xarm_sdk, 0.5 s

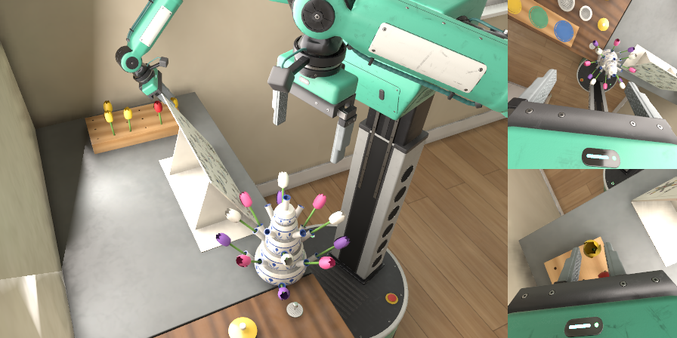R 284 -636 937, -48 27 -83, 57 82 -6, 37. L 541 178 1419, 1 -1 -100, 0 -100 1, 110. Base. Camera 980 517 1862, -50 -52 -69, -73 68 2
right.set_servo_cartesian([283.5, -635.6, 937.5, -175.9, -33.2, 143.0])
right.set_gripper_position(286)
left.set_servo_cartesian([541.2, 177.6, 1419.2, 179.7, -0.3, 0.0])
left.set_gripper_position(850)
base.move(0.0, 0.0, 0.0)

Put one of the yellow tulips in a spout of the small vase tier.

right.set_servo_cartesian([269.0, -628.0, 911.6, -176.0, -33.3, 142.8])
right.set_gripper_position(240)
left.set_servo_cartesian([541.1, 177.7, 1419.2, 179.6, -0.4, 0.0])
